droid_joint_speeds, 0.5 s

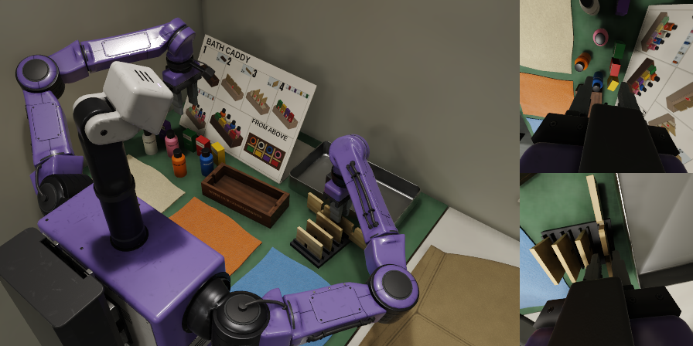R joints 81 40 107 93 -51 -127 15, 538 -172 75, 0 0 -100, 99 -14 0, 22. L joints 143 54 47 94 82 112 -98, 504 326 202, 0 0 -100, 100 -2 0, 45. Torso joints 612. Base. Camera -251 -552 1062, 55 45 -70, 63 -78 0

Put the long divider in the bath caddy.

[-0.04, 0.00, 0.01, 0.01, -0.05, 0.03, -0.03, 0.77, 0.01, -0.01, 0.00, -0.01, 0.00, 0.02, -0.01, 0.52, -0.006, 0.000, 0.000, 0.000]
